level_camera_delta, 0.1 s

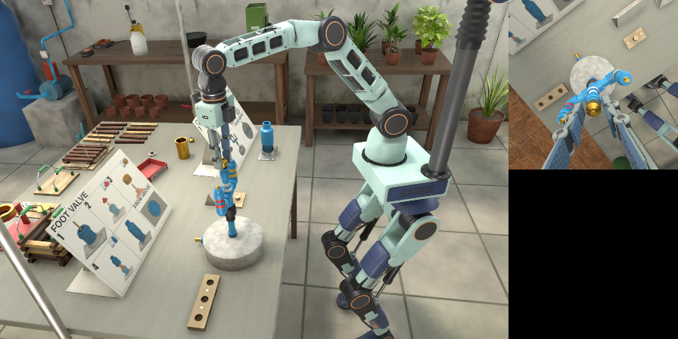R -125 555 883, 0 100 0, 49 0 87, 33. Base. Camera 915, -4 56 83, 100 6 0

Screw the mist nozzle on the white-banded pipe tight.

R500500500500446500500
